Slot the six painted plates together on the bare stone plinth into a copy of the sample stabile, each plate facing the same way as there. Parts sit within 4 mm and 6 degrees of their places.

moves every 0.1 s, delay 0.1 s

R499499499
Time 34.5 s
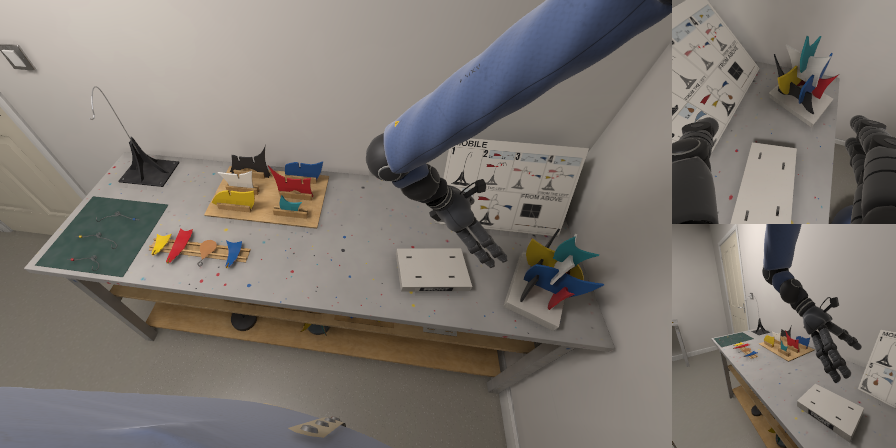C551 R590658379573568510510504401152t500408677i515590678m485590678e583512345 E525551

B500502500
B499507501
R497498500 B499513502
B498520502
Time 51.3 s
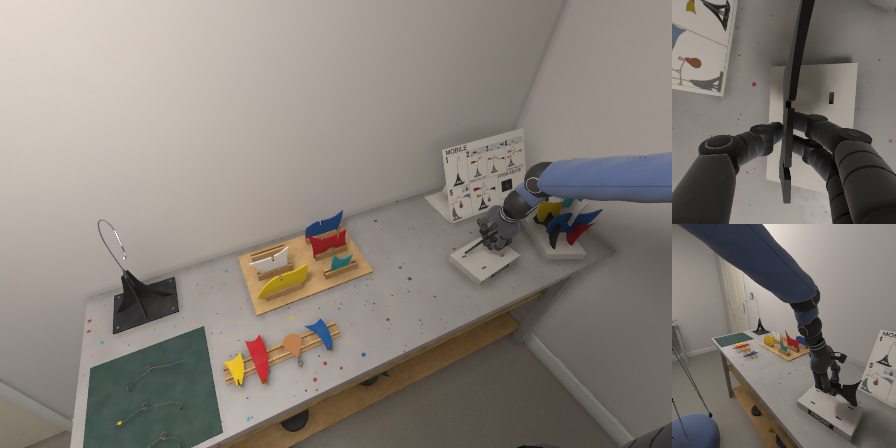C543 R630703452505593538552530420000t500490676i515513677m485513677e663559338 E485543

hold
hold
R499498498
R498500498
R497503497
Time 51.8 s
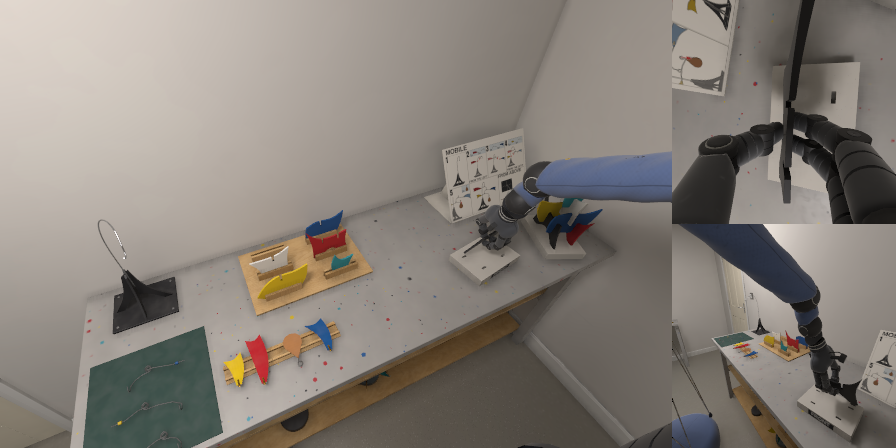C543 R629703453505593538552530420000t500490676i515513677m485513677e663559339 E485543

R497503497
R497503497
R497503497
R498503498e497508503
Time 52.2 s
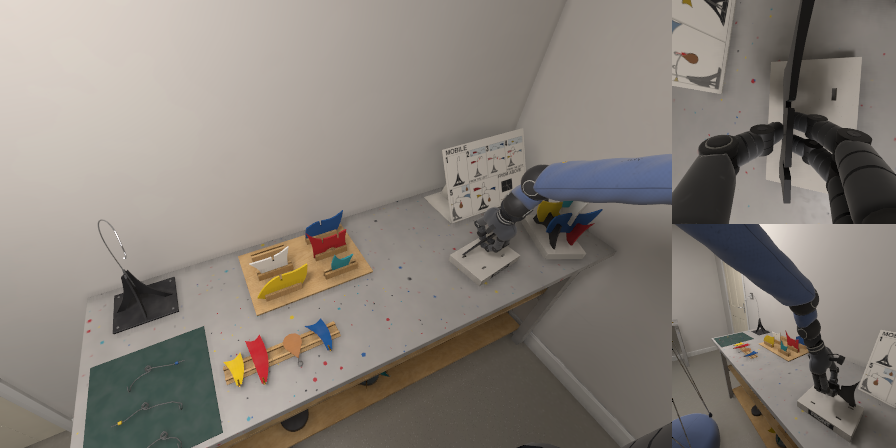C543 R629705452505593538552530420000t500490676i515513677m485513677e662559339 E485543

R499502498e497510503
R500501498e499510500
R501500498e498508502
R502500498e498505502
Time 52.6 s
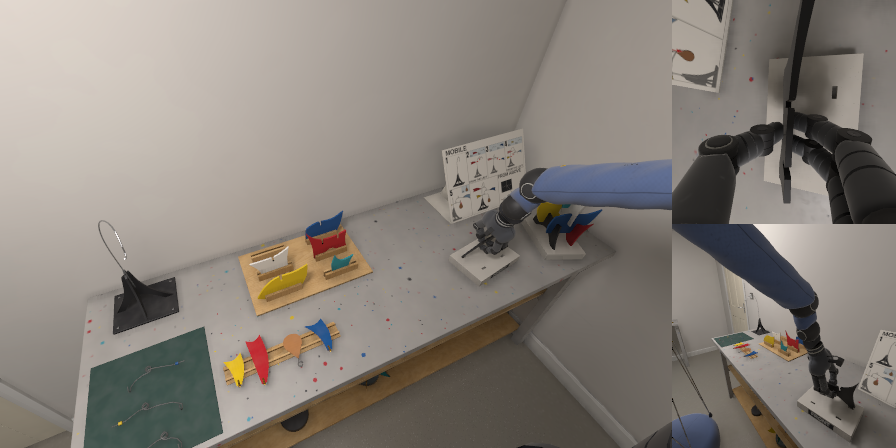C543 R628707452505593537552530420000t500490676i515513677m485513677e663563339 E485543

R501498498499500499500e498504502
R500498497e495503506
R498498499496500497500
R497497502492500495500
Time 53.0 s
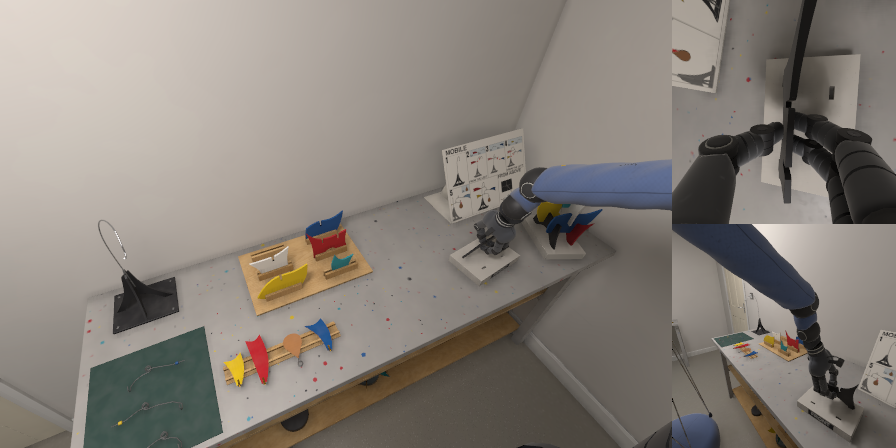C543 R629708451506593536552528419000t500490676i515513677m485512677e662563339 E485543

R494498505490500493500
R495498505490501493500
R495497505490501493500
R495497505490500493500
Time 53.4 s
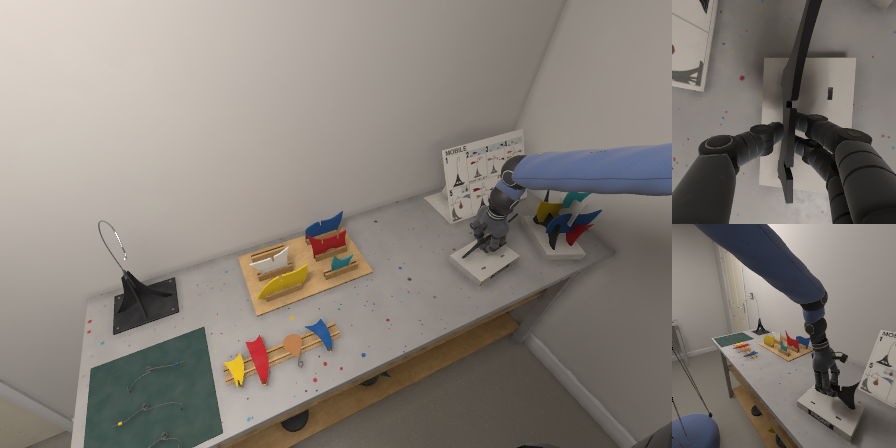C543 R628708453514596523553513416000t500490676i515513677m485513677e654563348 E485543

R494498505491500494500
R495499504492500494500
R496500503494500495500
R497501502496500497500
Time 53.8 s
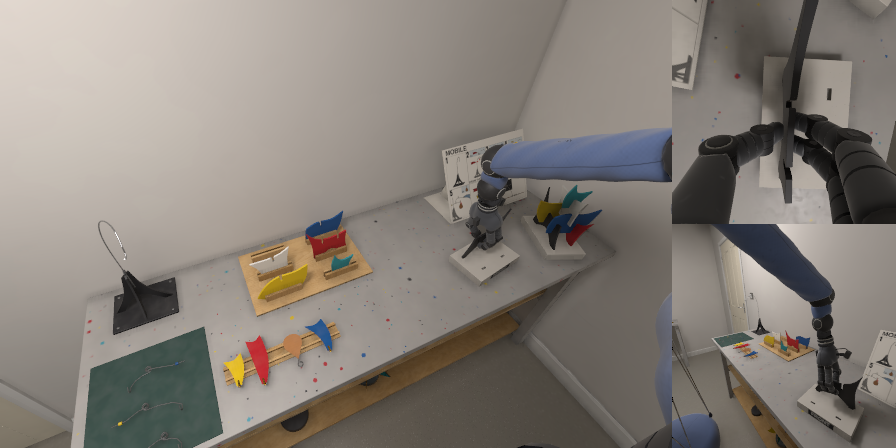C543 R627708455522597512554498416000t500490676i515513677m485513677e642563359 E485543

R499502500
R499502499
hold
hold
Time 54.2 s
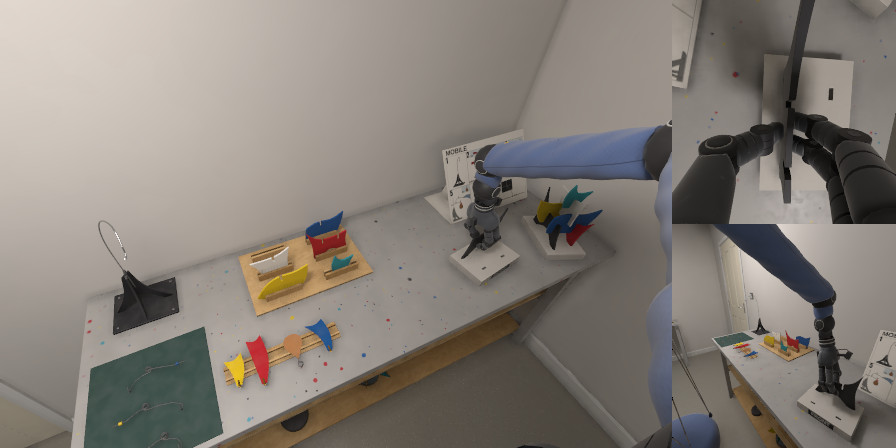C543 R627710455524597509554495416000t500490676i515513677m485513677e638565362 E485543

Rt500516492i500486494m500486494
R499497499t500506497i500494498m500495498
Rt500499500i500501500m500501500
Rt500498500i500502500m500502500
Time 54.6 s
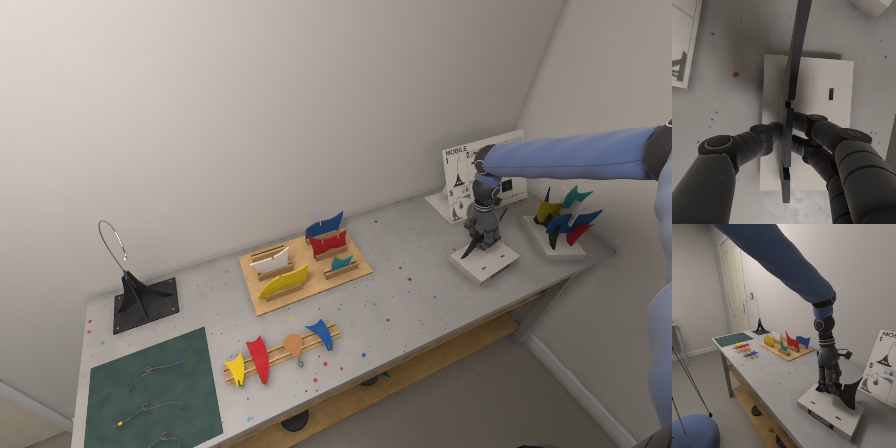C543 R626710455524597509554495416001t500489676i515513677m485513677e638565362 E485543

Rt500497500i500503500m500503500
Ri500503500m500503500
Rt500498500
Rt500496500i500501500m500501500
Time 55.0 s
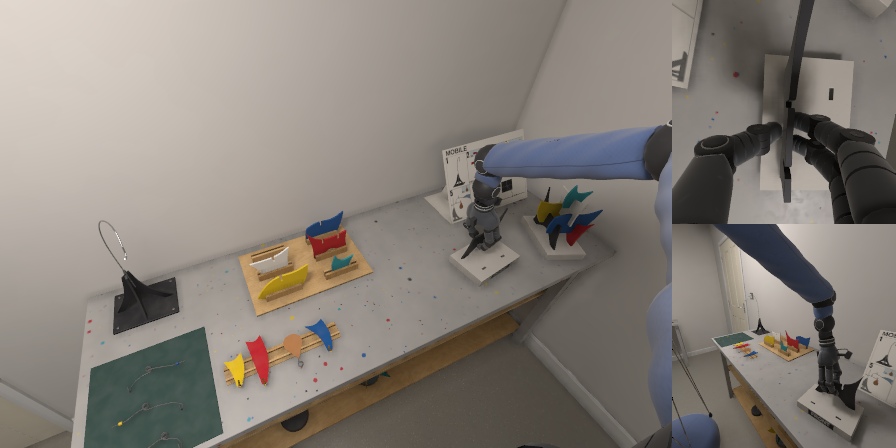C543 R626709455524597509554495416008t500486676i515516678m485516678e638565362 E485543

R499498499t500496500
hold
R499493499t500490500i500508500m500508500
R499483498t500488501i500511501m500511501
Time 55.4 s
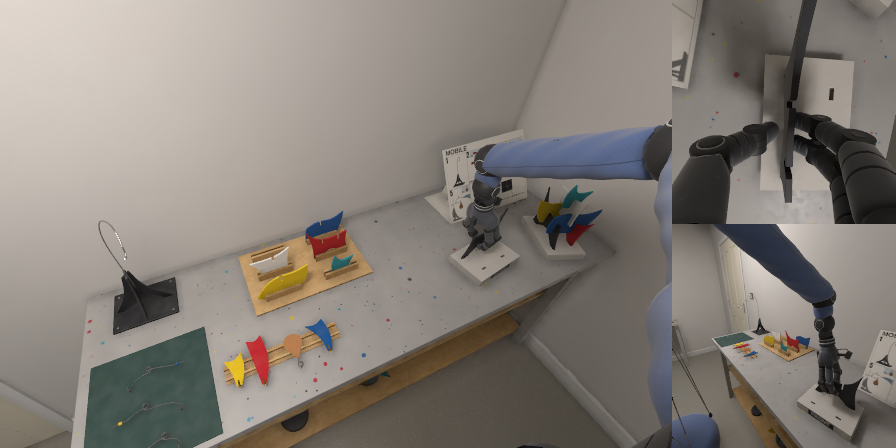C543 R626709456524597509554495416013t500482676i515517678m485517678e638565362 E485543

R499474498
R499470498i500506500m500506500
R490466499500500499500t500498500
R477462499500501499500
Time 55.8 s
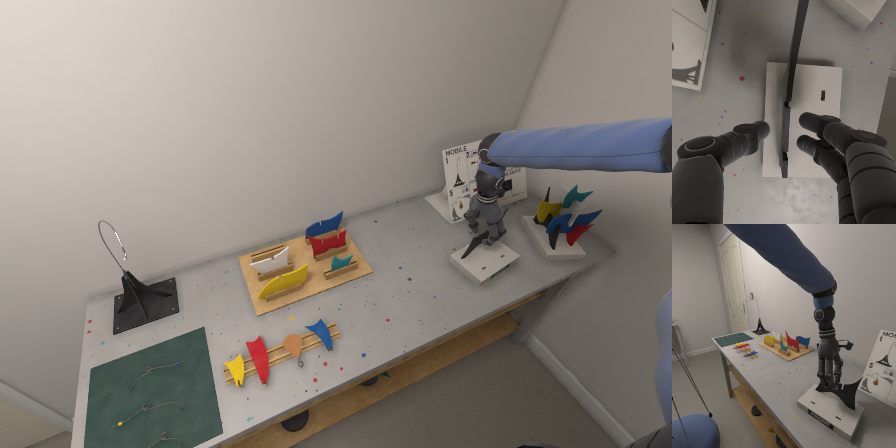C543 R626699455523597510554496416034t500471677i515528678m485528678e641560360 E485543

R459464499501501498500e486485512
R443473499501502498500e475487520
R432483499501502498500e466496525
R428492499501502497500e461502527
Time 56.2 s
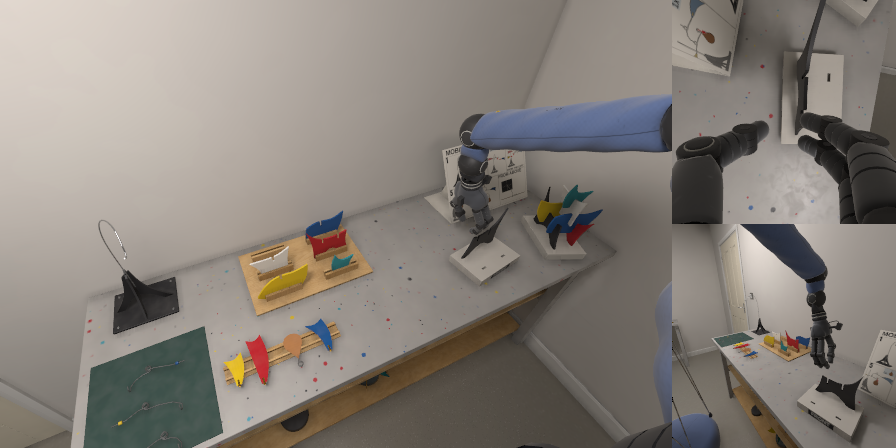C543 R607686456526596511552496415036t500470677i515528678m485529678e637553363 E485543

R428499498501502497500e456505528
R428501498502502497500
R429501497502502497500
R428501497502502497500
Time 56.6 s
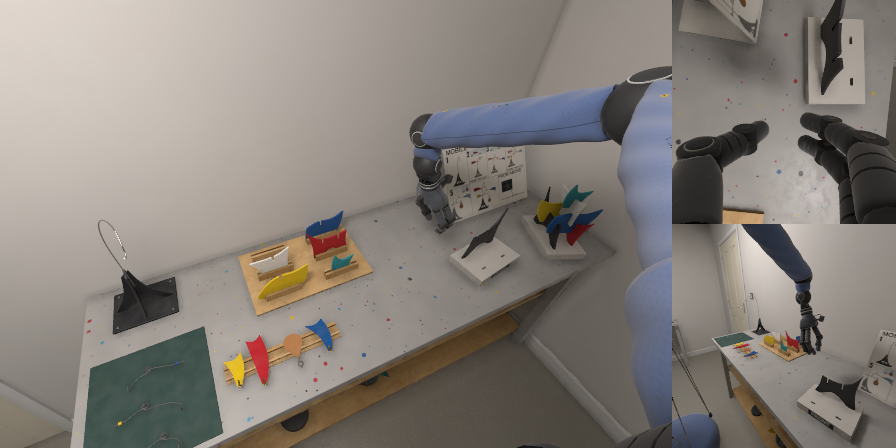C543 R578686455530594513549496413036t500470677i515528678m485529678e621553373 E485543

R429501498502502497500e443509524
R428501498503502498500e441508522
R429500498503502497500e439509519
R429500498502502497500e434510517
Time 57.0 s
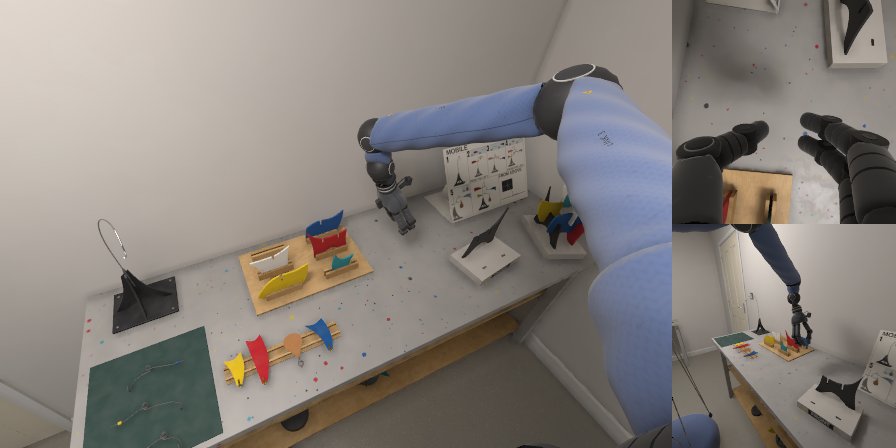C543 R549687454534593515547498412036t500470677i515528678m485529678e599556383 E485543

R429503497502502498500
R429502497503502498500
R431503497503501498500
R434503498502501498500
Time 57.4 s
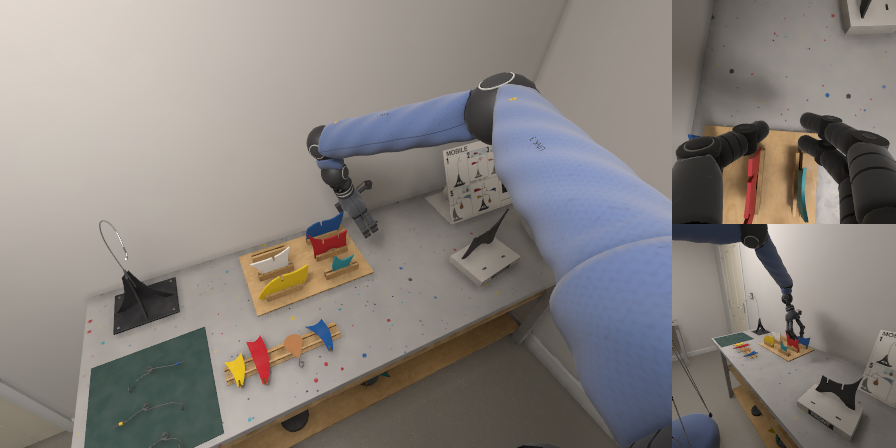C543 R519689454538591517544499410036t500470677i515528678m485529678e572560389 E485543

R442506498501501498500e435509500
R453507498e438500499
R467507498502500499500e454496497
R481507498e468499498
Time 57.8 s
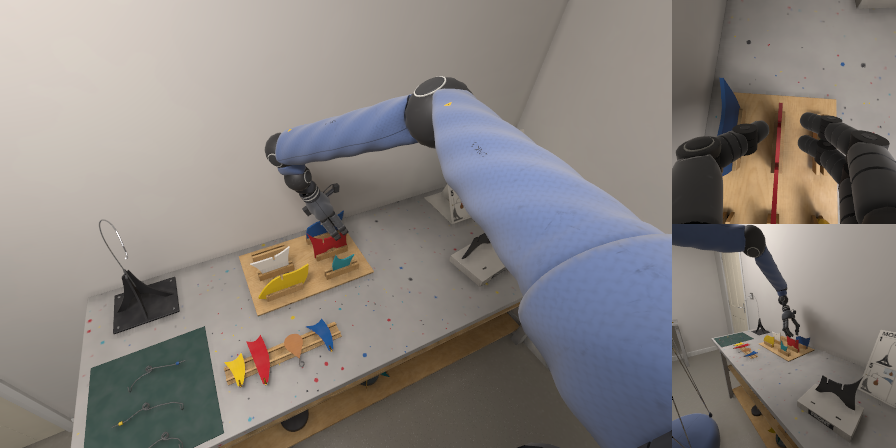C543 R498692453540590518543499410036t500470677i515528678m485529678e546562389 E485543

R493506498e484501498
R498502499
hold
hold
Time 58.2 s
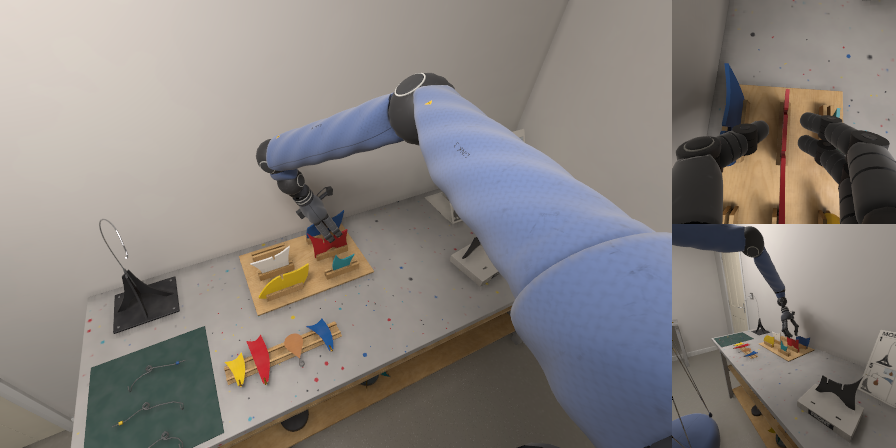C543 R494694454540589519543500410036t500470677i515528678m485529678e538560389 E485543

hold
hold
hold
hold
R500499498
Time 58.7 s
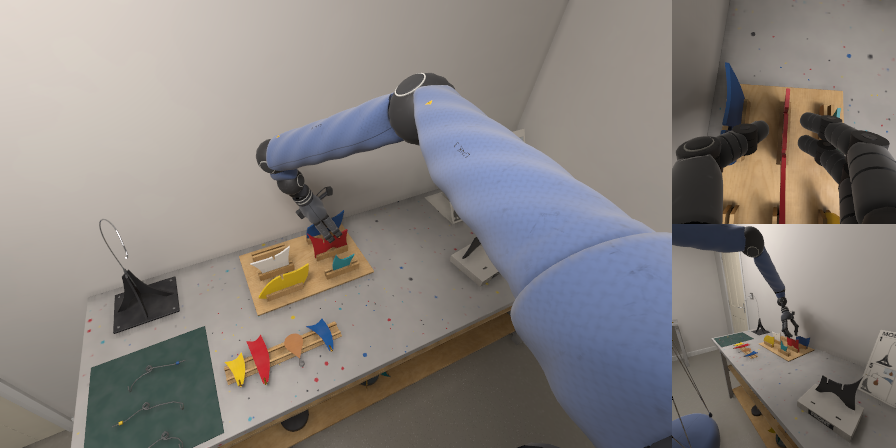C543 R494694453540590519543500410036t500470677i515528678m485529678e538560389 E485543

hold
hold
hold
R500508498t500505500i500496500m500496500
R500518497
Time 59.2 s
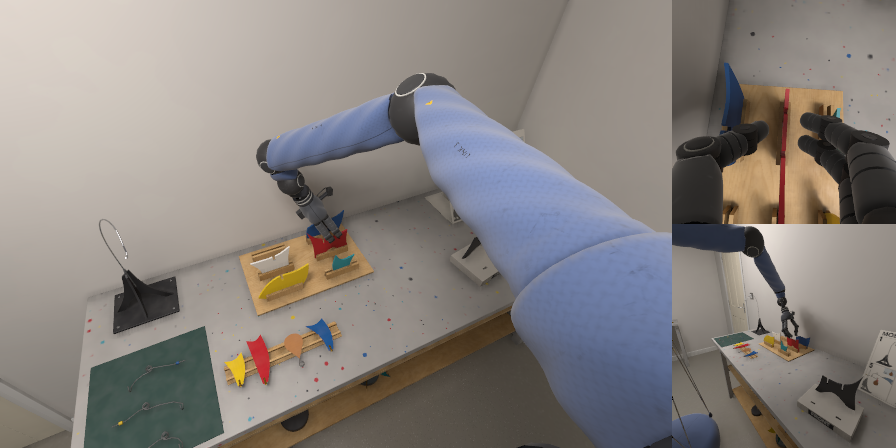C543 R494694453540590519543500410036t500470677i515528678m485529678e538560389 E485543

R500526496t500505500i500496500m500496500
R500527497500500500500t500505500i500496500m500496500
R500522498t500505500i500496500m500496500
R500513499t500505500i500496500m500496500
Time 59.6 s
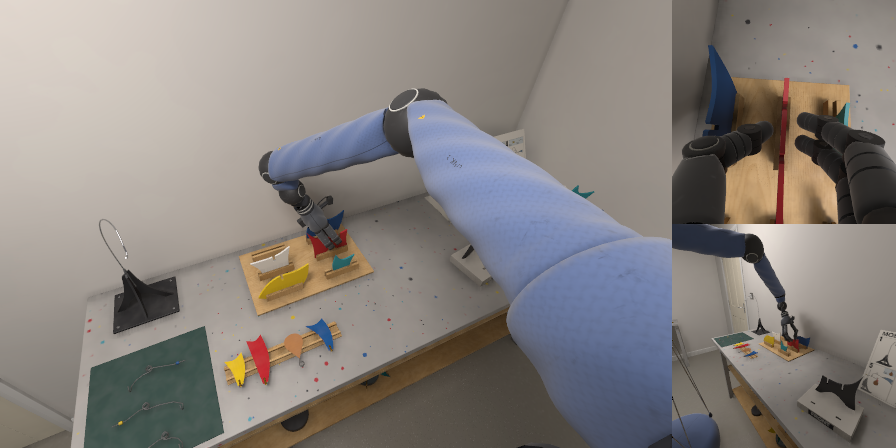C543 R495704453540590518543499410026t500476677i515524678m485524678e536567388 E485543

R500504499t500505500i500496500m500496500
Rt500505500i500496500m500496500
R500498498t500505500i500496500m500496500
Rt500505500i500496500m500496500
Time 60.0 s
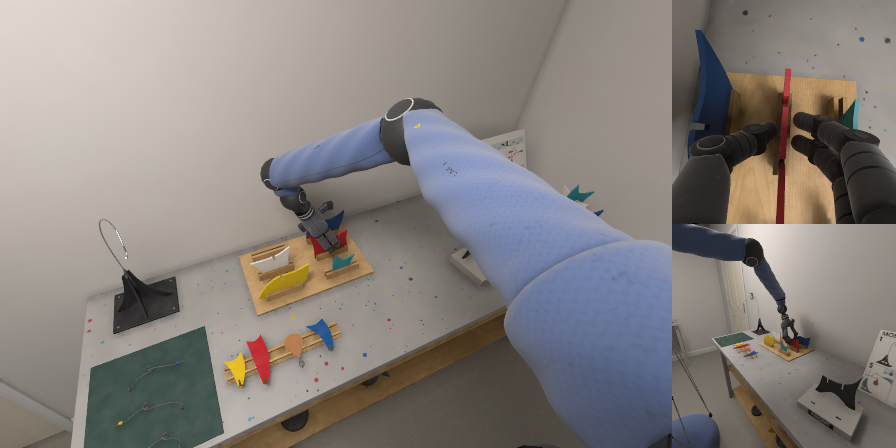C543 R495708453540590518543499410014t500483677i515519678m485519678e536570388 E485543

Rt500505500i500496500m500496500
Rt500505500i500496500m500496500
Rt500501500i500495500m500496500
Ri500495500m500496500
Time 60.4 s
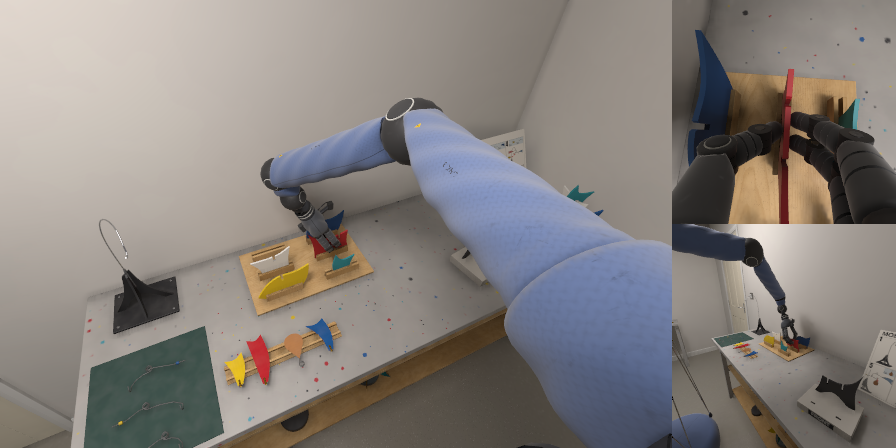C543 R495708453540590519543500410005t500488677i515515678m485515678e536570388 E485543

Rt500499499i500501500m500495500
Rt500511496i500495498m500495498
Rt500520491i500489495m500490495
Rt500526487i500482492m500484492
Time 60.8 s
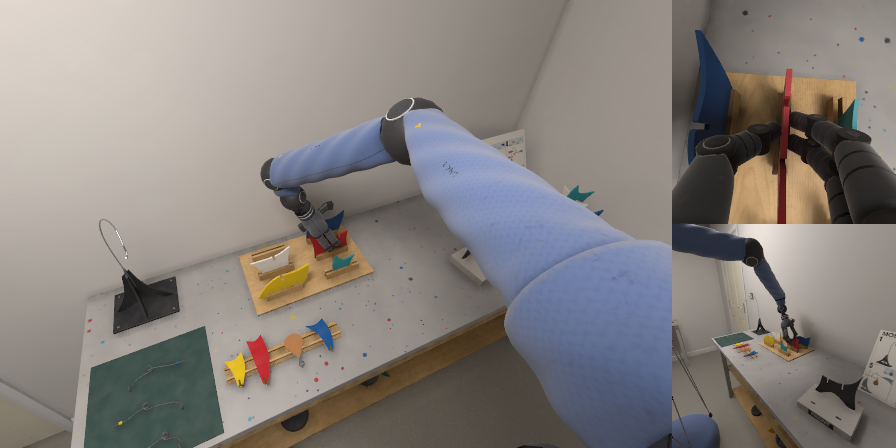C543 R495708453540590519543500410003t500487677i515513678m485512678e536570388 E485543

R499497498
R499488498i500482492m500483492
R500479498
R500470499
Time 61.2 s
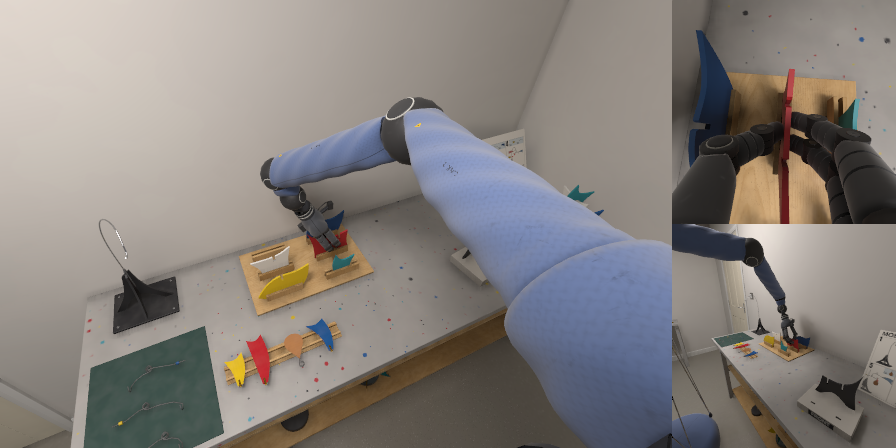C543 R495707452540590519543500410000t500490676i515513678m485512678e536569388 E485543

R502468499
R511466497
R525465496501500501500
R543467494e549471503
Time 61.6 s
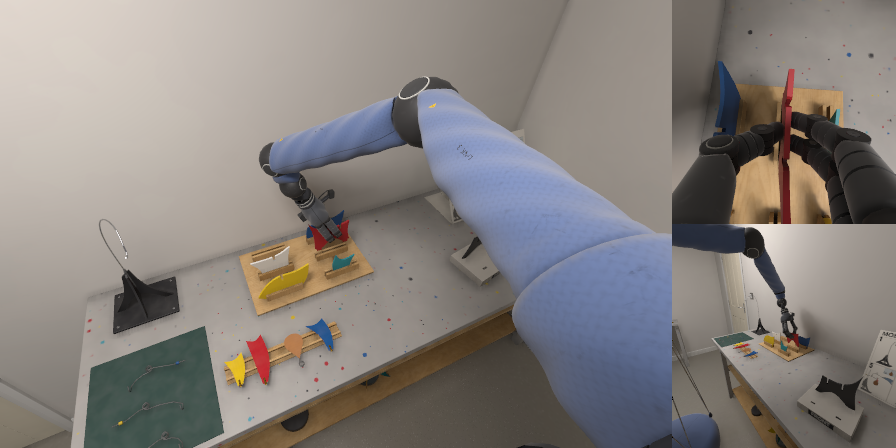C543 R497694452540590519543500410000t500490676i515513678m485512678e542560389 E485543

R557471492502499501500
R565476491502499501500
R567481490502499502500
R568484490503499502500
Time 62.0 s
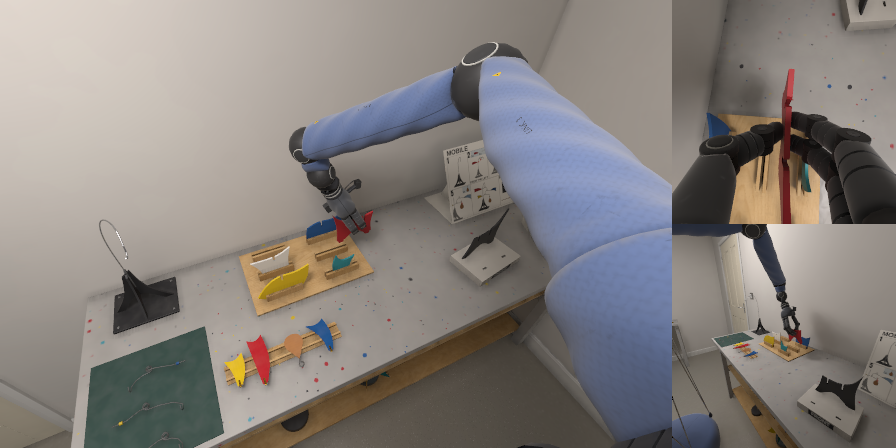C543 R518683450538590523544504410000t500490676i515513678m485512678e568548390 E485543

R567486490503499502500e570487484
R567489489503499501500e568489480
R568490490504498501500e568490476
R568491490504498502500e568493472
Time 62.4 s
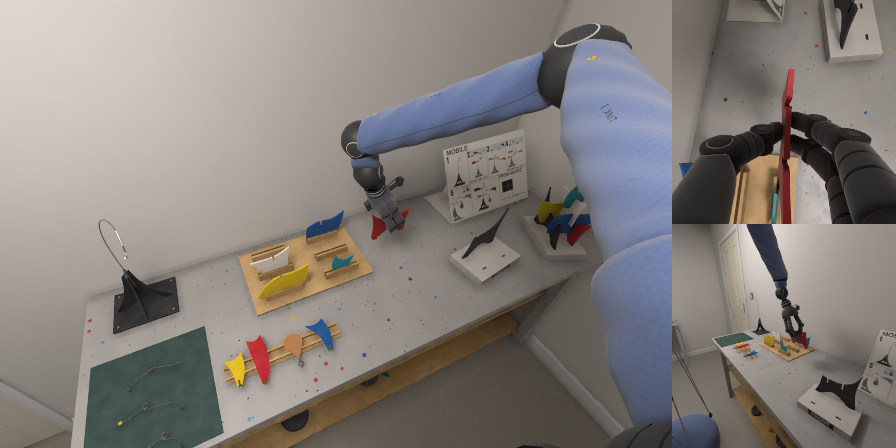C543 R547677446535590528546510412000t500490676i515513678m485512678e598541383 E485543

R570492489503499502500e571498466
R569492489503499502500e569500462
R569494489504498502500e567502458
R568495490504498502500e564503454
